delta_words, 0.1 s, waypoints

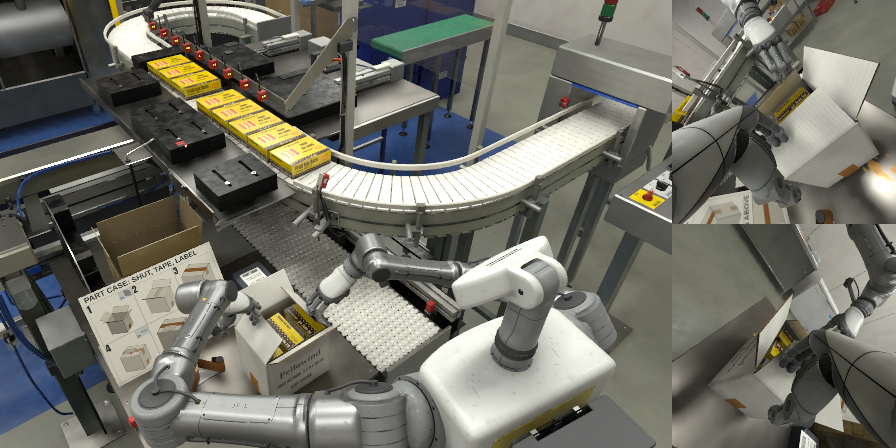R -11 1107 1010, -21 94 26, -78 0 -62, 60, tips 12 13 134, 25 89 135, 7 89 136, -11 89 131. L -254 1106 935, -10 99 13, -78 0 -62, 69, tips 12 -8 134, 25 -92 135, 7 -94 136, -11 -94 131. Base. Camera 1362, 1 62 78, 100 -1 0

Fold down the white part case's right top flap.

R left 10 down 10 near 10 tipaway 0 open 2t500500500i499500500m500502500r500499500 L right 20 down 20 away 10 cw 1 open 2t500500500i499498500m500498499r500500500 B500500500
